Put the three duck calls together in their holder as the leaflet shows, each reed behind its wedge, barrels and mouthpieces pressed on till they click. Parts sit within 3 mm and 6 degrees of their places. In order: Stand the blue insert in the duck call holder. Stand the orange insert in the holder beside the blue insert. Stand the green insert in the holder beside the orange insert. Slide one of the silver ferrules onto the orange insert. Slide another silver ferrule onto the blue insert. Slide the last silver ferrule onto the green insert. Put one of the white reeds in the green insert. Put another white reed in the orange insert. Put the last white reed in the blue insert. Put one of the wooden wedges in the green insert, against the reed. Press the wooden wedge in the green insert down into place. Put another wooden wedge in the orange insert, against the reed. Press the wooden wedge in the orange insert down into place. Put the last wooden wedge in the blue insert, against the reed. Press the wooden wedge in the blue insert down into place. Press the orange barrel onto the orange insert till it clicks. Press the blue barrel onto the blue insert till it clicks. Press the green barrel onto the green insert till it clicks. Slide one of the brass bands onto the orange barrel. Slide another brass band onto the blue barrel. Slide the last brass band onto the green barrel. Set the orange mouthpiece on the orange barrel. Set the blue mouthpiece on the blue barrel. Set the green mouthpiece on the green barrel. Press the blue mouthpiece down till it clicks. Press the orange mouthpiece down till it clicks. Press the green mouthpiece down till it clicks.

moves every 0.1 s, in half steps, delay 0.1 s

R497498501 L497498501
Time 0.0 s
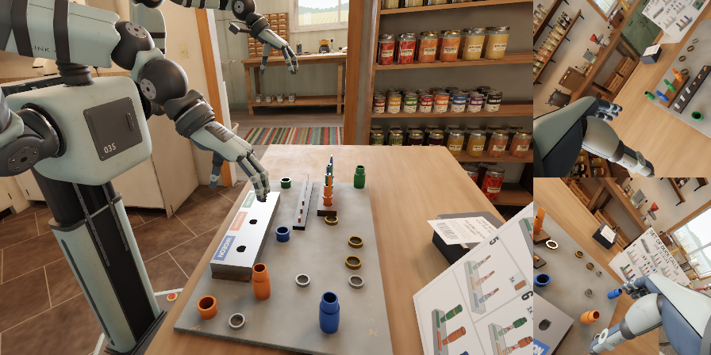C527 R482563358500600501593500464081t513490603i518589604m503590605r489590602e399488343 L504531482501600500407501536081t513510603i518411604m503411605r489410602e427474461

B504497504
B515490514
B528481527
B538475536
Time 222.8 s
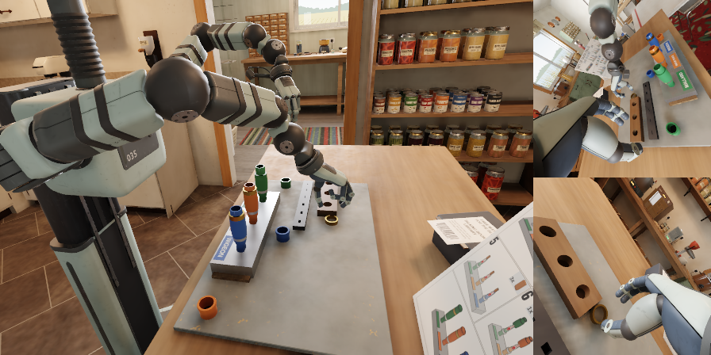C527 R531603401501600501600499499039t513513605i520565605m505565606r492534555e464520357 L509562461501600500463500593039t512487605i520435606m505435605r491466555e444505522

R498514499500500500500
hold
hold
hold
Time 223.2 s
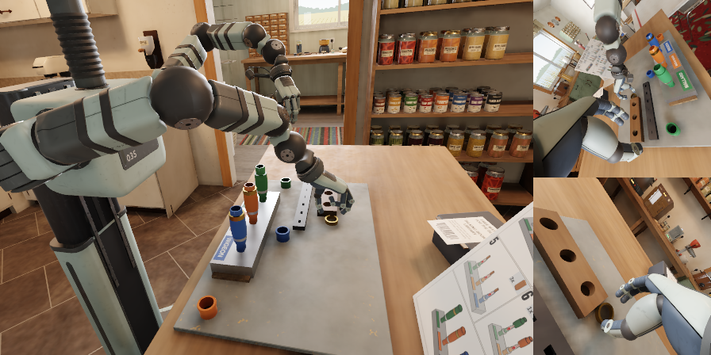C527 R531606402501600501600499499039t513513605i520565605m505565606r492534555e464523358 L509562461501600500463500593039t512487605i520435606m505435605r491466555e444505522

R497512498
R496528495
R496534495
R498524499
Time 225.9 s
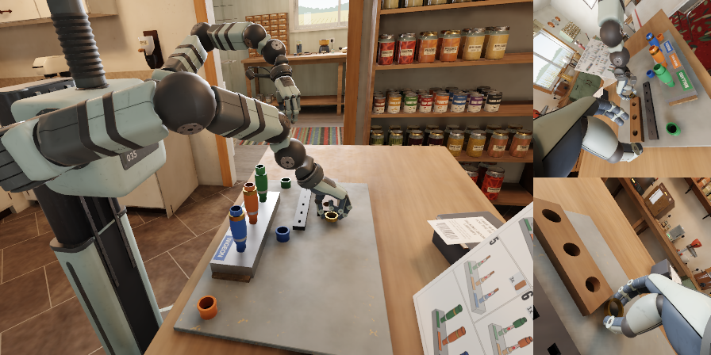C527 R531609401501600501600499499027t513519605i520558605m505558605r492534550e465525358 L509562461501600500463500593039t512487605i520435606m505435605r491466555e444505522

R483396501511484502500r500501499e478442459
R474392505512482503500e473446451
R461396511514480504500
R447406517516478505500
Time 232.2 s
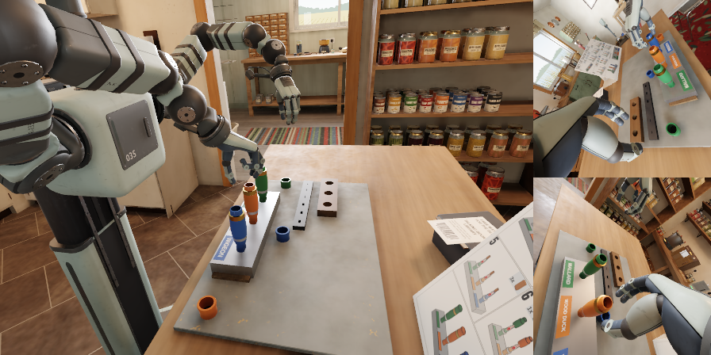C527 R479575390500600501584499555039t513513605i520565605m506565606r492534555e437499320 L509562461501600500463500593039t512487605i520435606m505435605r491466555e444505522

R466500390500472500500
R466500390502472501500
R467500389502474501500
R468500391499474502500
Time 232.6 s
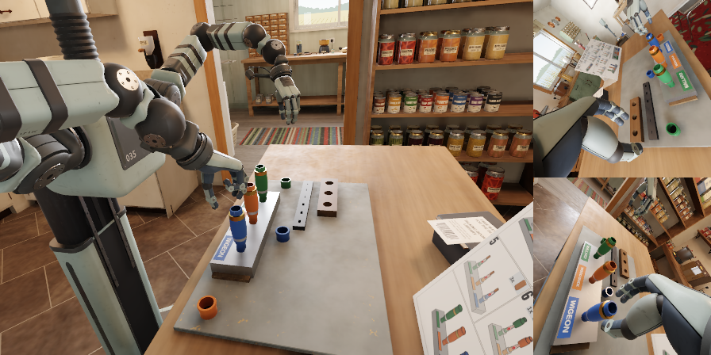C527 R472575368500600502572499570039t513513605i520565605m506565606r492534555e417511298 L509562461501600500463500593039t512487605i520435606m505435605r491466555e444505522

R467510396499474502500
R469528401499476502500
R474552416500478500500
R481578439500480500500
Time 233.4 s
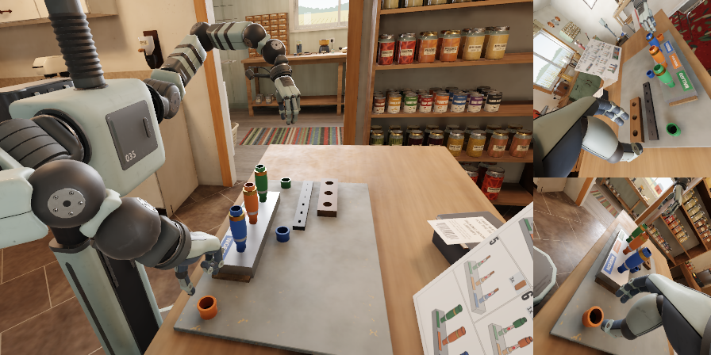C527 R464597339499600502551499586039t513513605i520565605m506565606r492534555e395533287 L509562460501600500463500593039t512487605i520435606m505435605r491466555e444505522

R497532501
R497514501500500500500
hold
hold
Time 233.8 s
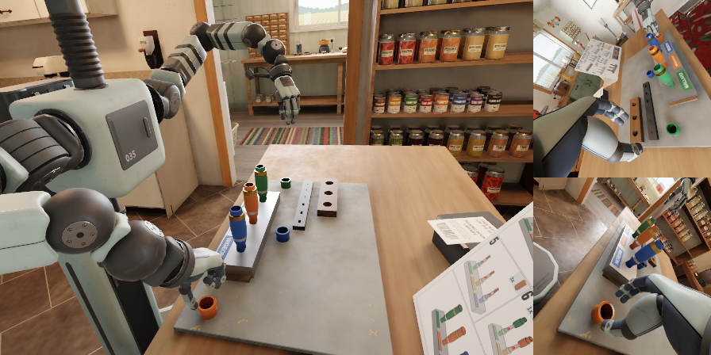C527 R464603339499600501551499586039t513513605i520565605m506565606r492534555e396535287 L509562460501600500463500593039t512487605i520435606m505435605r491466555e444505522

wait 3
R499498502
hold
R499498502
hold
hold
R496518500
R494534499499502497500
R496538500
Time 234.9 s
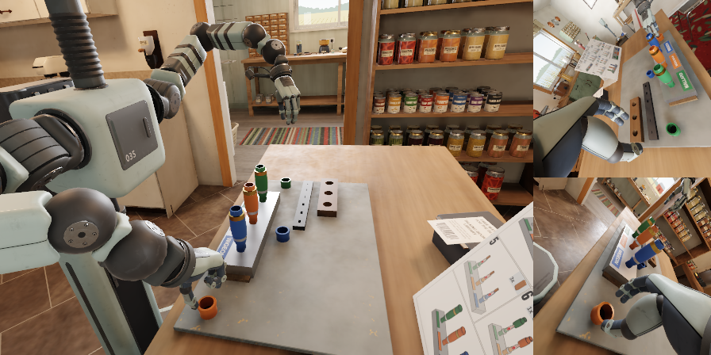C527 R464604339499600501551499586039t513513605i520565605m506565606r492534555e396535287 L509562460501600500463500593039t512487605i520435606m505435605r491466555e444505522

R497530501
R498516499
hold
hold
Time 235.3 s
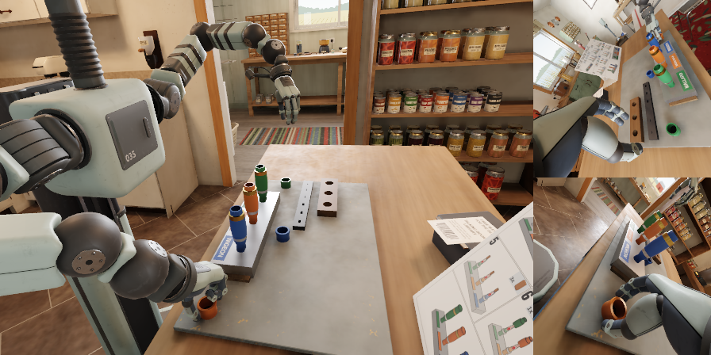C527 R463610339500600501551499586039t513513605i520565605m506565606r492534555e397536287 L509562460501600500463500593039t512487605i520435606m505435605r491466555e444505522

hold
Rt500504500i500497500m500496500
Rt500506500i500495500m500494500
R499500502
Rt500505500i500495500m500494500
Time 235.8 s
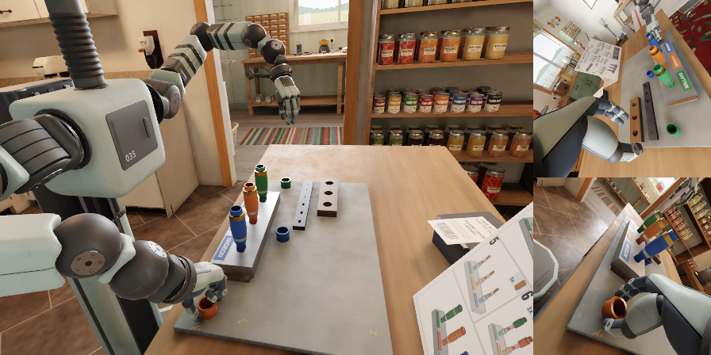C527 R463610339500600501551499586036t513515605i520564605m506563606r492534555e396536287 L509562460501600500463500593039t512487605i520435606m505435605r491466555e444505522

Rt500500499i500495500
Rt500502499i499500500m500498499
Rt500507499i499499500m500498499r500500499
Rt500512498i499499499m500497498r500500497
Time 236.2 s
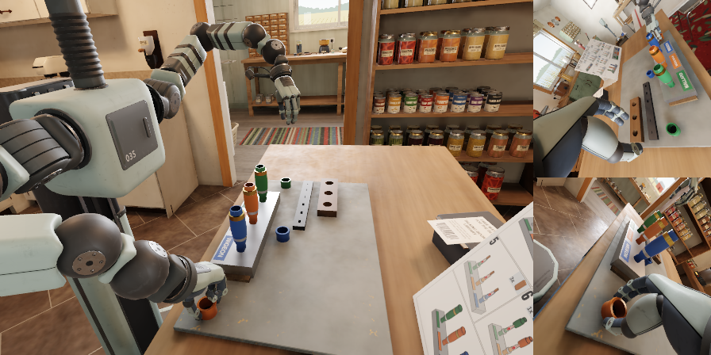C527 R464611339500600501551499586029t513517605i520558605m506559606r492534555e397536287 L509562460501600500463500593039t512487605i520435606m505435605r491466555e444505522

Rt500510498i500497499
Ri500496499m499494498
Rr500500498
Rr500500498
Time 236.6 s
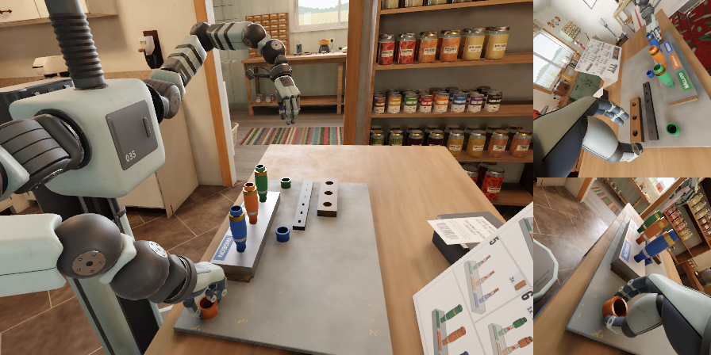C527 R464611339500600501551499586027t513520604i520559605m506560605r492534553e397536287 L509562460501600500463500593039t512487605i520435606m505435605r491466555e444505522

Rr500500498
R497486501
R497466501r500500498
R500438504499500502500
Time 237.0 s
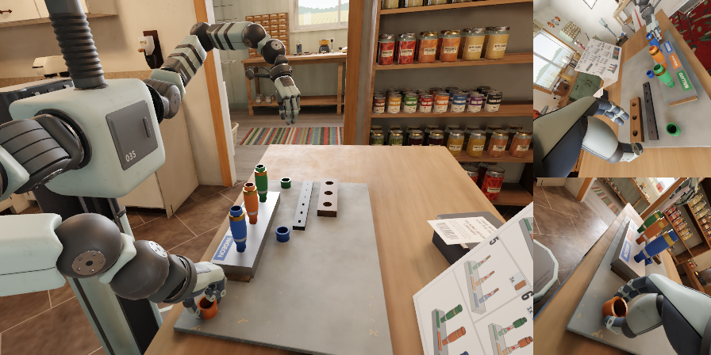C527 R463610339500600501551499586027t513520604i520559605m505559605r492534550e396536287 L509562460501600500463500593039t512487605i520435606m505435605r491466555e444505522

R502414508501500505500e502484501
R506398518505500508500r500501498e513472506
R508396529505500510500e525458508
R515398544505500510500
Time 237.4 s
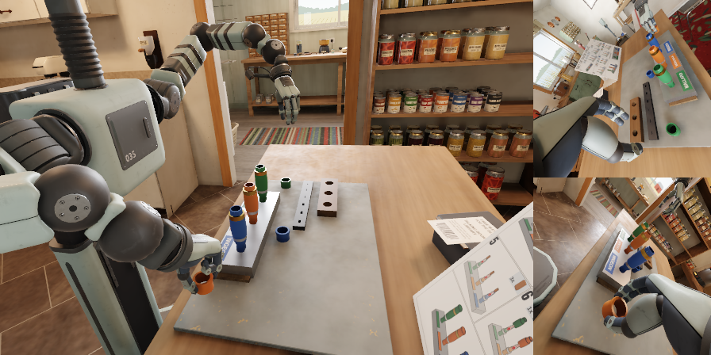C527 R464594340497600503551499586027t513520604i520559605m505559605r492534548e396533287 L509562460501600500463500593039t512487605i520435606m505435605r491466555e444505522

R522412560507500511500
R527428575507500511500r500501500
R532448590506500513500
R536470599506502513500
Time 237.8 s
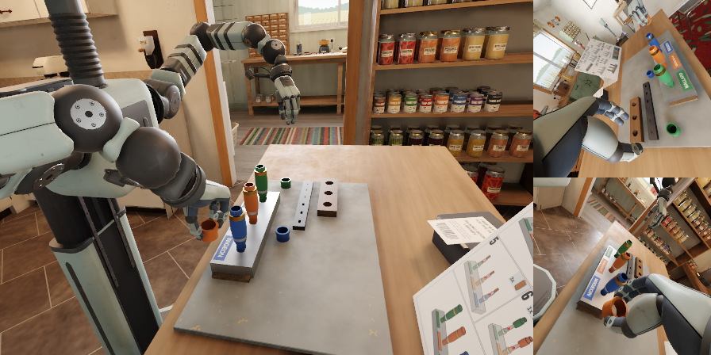C527 R469575352489599507551499586027t513520604i520559605m505559605r492535547e406521291 L509562460501600500463500593039t512487605i520435606m505435605r491466555e444505522

R537486604507502511500e589470542
R537496604508500510500e590482548
R537502602506500509500e589488554
R534506595506500506500
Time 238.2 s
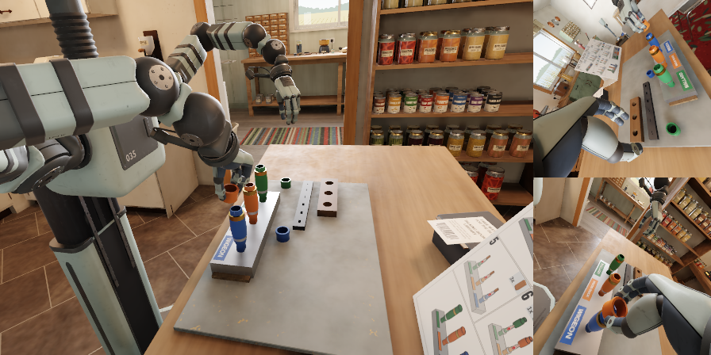C527 R477571374480597512551500586027t513520604i520559605m505559605r492536547e424513300 L509562461501600500463500593039t512487605i520435606m505435605r491466555e444505522

R528508585504500505500
R522510567
R514514546
R508512526
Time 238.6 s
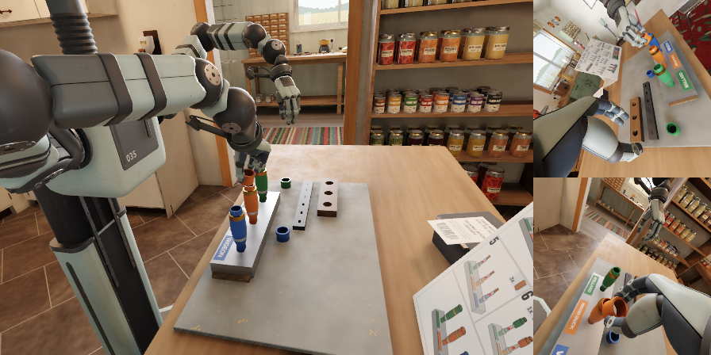C527 R483573392476596514551501586027t513520604i520559605m505559605r492536547e439512311 L509562461501600500463500593039t512487605i520435606m505435605r491466555e444505522

R502508508
hold
hold
R497498498
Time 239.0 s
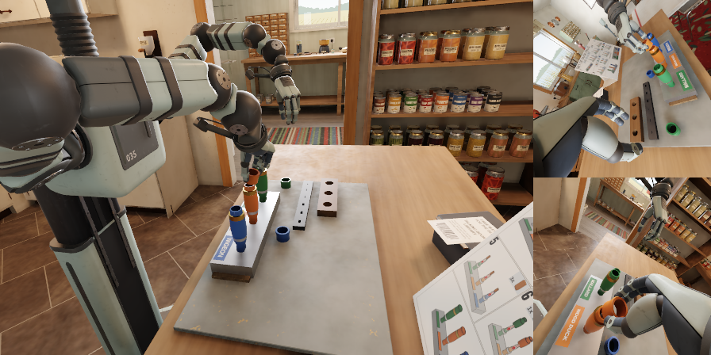C527 R485575395476596514551500586027t513520604i520559605m505559605r492536547e442512314 L509562461501600500463500593039t512487605i520435606m505435605r491466555e444505522

hold
hold
R498498496
hold
hold
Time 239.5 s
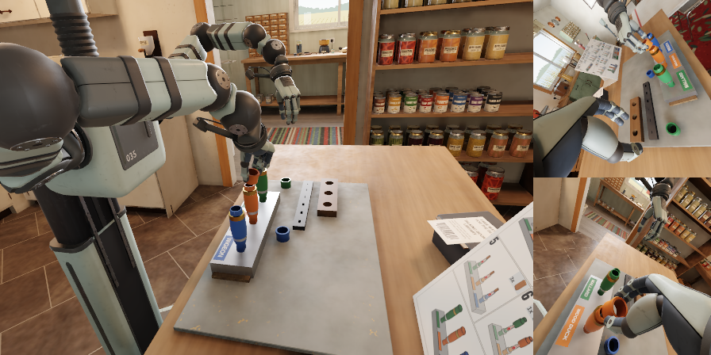C527 R485575395476596514551500586027t513520604i520559605m505559605r492536547e441512314 L509562461501600500463500593039t512487605i520435606m505435605r491466555e444505522

hold
R496506500503500499500
R494512499504502498500
R495514497
R494510499
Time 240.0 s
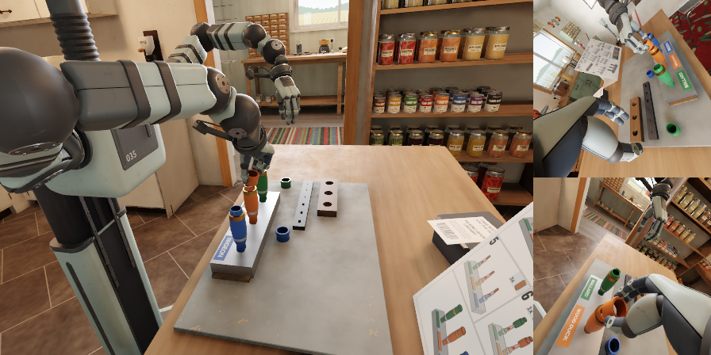C527 R484576395477596516552498585027t513520604i520559605m505559605r492536547e441513313 L509562461501600500463500593039t512487605i520435606m505435605r491466555e444505522

R495504501
R492500502499500497500
R491500504494498487500
R489500503487498478500
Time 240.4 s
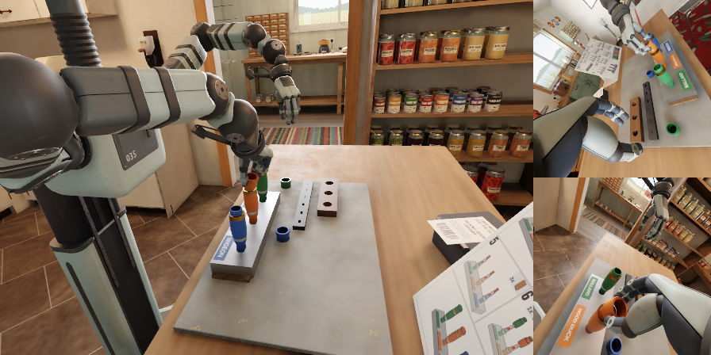C527 R484577395478596516552498585027t513520604i520559605m505559605r492536547e441514312 L509562461501600500463500593039t512487605i520435606m505435605r491466555e444505522

R489502503484500472500
R489504503483500471500e499482509
R492506502485500475500
R495508501488500481500
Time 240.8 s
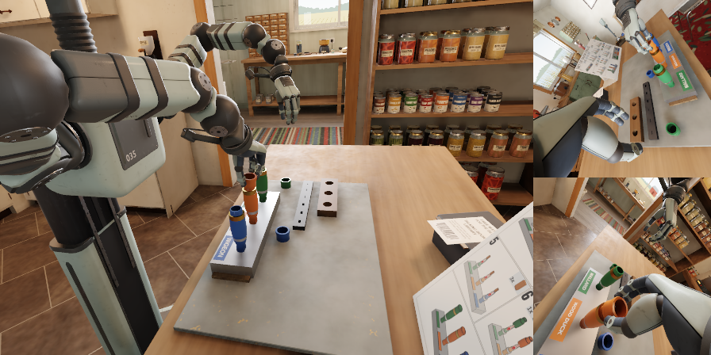C527 R482578396495600506551497586027t513520604i520559605m505559605r492536547e440509314 L509562461501600500463500593039t512487605i520435606m505435605r491466555e444505522

R496506500493500489500
hold
Ri499496499m501495499
hold
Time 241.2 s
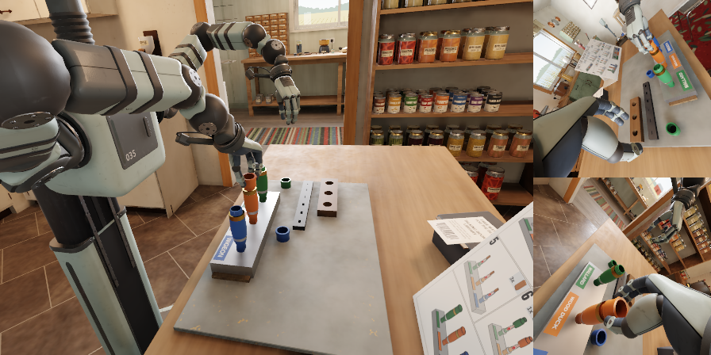C527 R482578396505600500551497586027t513519604i520558605m505559605r492536547e440507315 L509562461501600500463500593039t512487605i520435606m505435605r491466555e444505522

R497504498498500499500t501511498i499495499m501494499
R497508498492500493500t501518495i499492498m500491497
R496512500487500487500t502522494i499490498m500490497
R496514500487500490500
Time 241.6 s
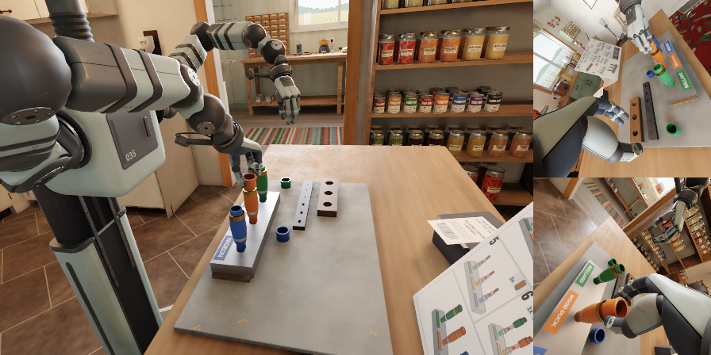C527 R482578396509600497551498586026t513520604i520557605m506559605r492536547e440507316 L509562461501600500463500593039t512487605i520435606m505435605r491466555e444505522

R497514498m499490497
hold
hold
R498510496
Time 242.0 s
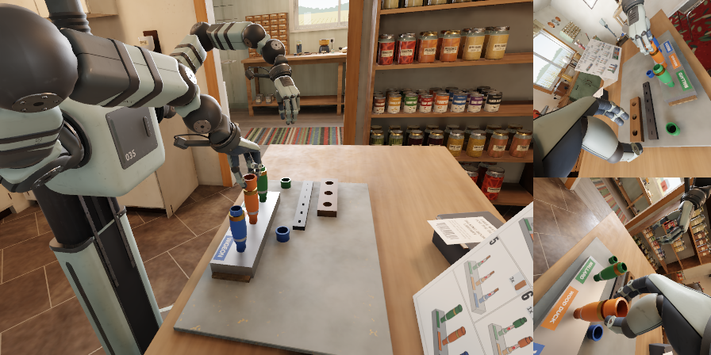C527 R482579397512599493551500586025t512520604i520557605m505559605r492536547e441505319 L509562461501600500463500593039t512487605i520435606m505435605r491466555e444505522

hold
Rt502516496i499493498m500492498
Rt501506499i500498499m500497499
R498508496t500499500i500501500m500501500
R498504496
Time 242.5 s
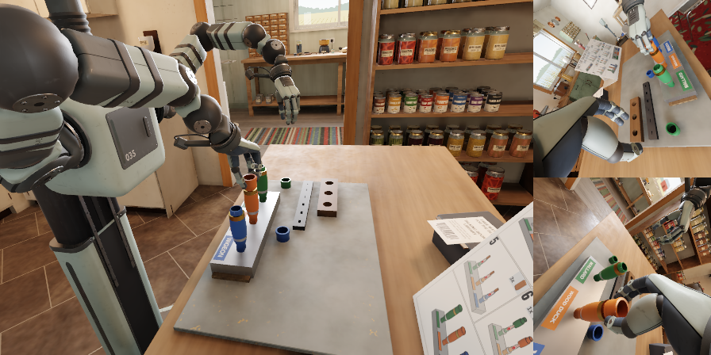C527 R482580396512599492551500586026t512520604i520557605m505559605r492536547e441505319 L509562461501600500463500593039t512487605i520435606m505435605r491466555e444505522

Rt500499500i500501500m500501500
R497496498t500499500i500501500m500501500
R496490500t500497500i500503500m500503500
R496472500t500495500i500506500m500505500r500499502
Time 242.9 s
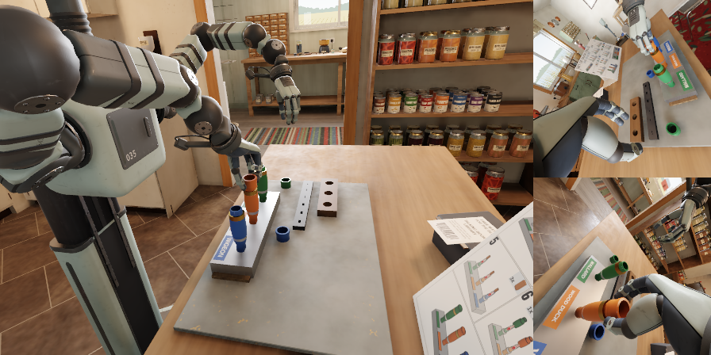C527 R482580396511599492551501586029t512518604i520559605m505560605r492536547e441505319 L509562461501600500463500593039t512487605i520435606m505435605r491466555e444505522

R502456497502496501500r500499504
R524450484502482504500r500499504
R548456475503470507500r500499505
R562484467504464509500r500499504
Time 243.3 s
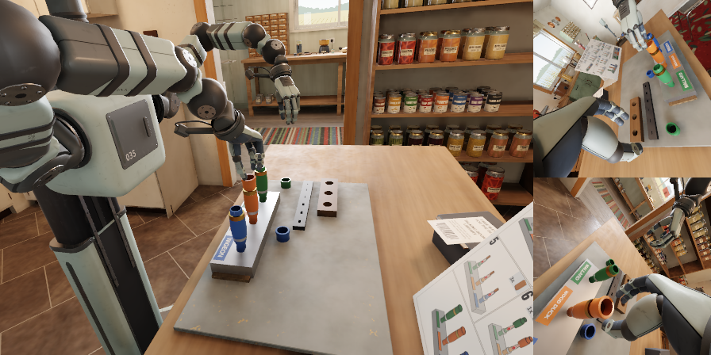C527 R485571395511599494544501590038t512514604i520564605m505565605r492535551e438503317 L509562461501600500463500593039t512487605i520435606m505435605r491466555e444505522

R561518469504462509500r500499503
R547548477502462508500i500501500r500500502
R533566485503460507500e545546518
R519578493503460507500e546550521
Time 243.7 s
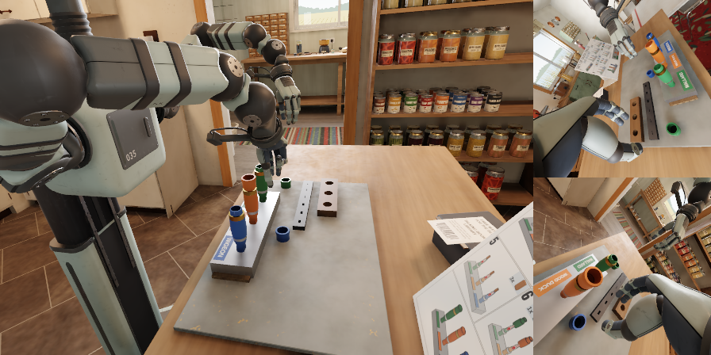C527 R496575389506600498522501598039t512513604i520565605m505565605r492534555e443508318 L509562461501600500463500593039t512487605i520435606m505435605r491466555e444505522

R510584495503462507500
R506586494503468507500
R505580496501474505500
R501566498501486503500
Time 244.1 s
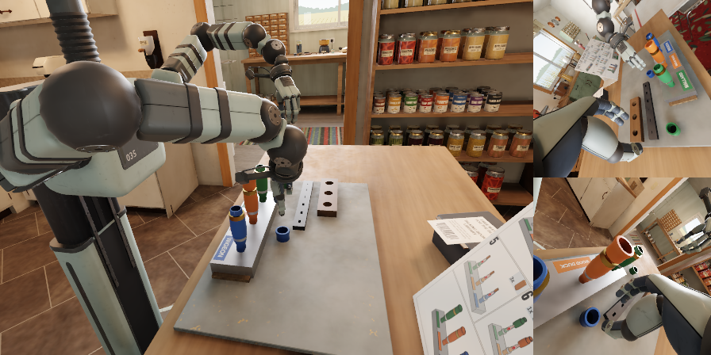C527 R500592388501600501495499600039t512513604i520565605m505565605r492534555e452517323 L509562461501600500463500593039t512487605i520435606m505435605r491466555e444505523

R498546499
R497524498
R497508498500500500500
hold
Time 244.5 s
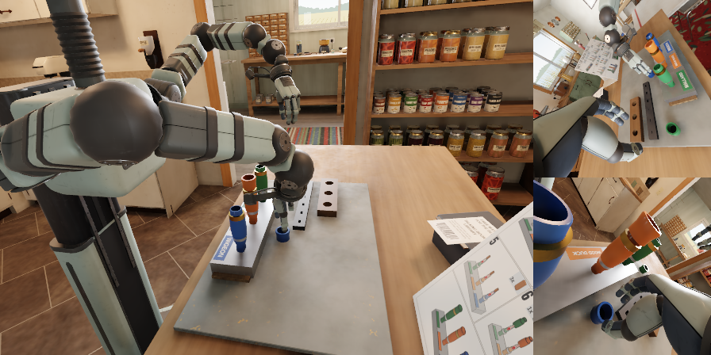C527 R500603388500600501489499599039t512513604i520565605m505565605r492534555e455523326 L509562461501600500463500593039t512487605i520435606m505435605r491466555e444505523

hold
R499516497
R498534496499500497500
R497540498
R497532498
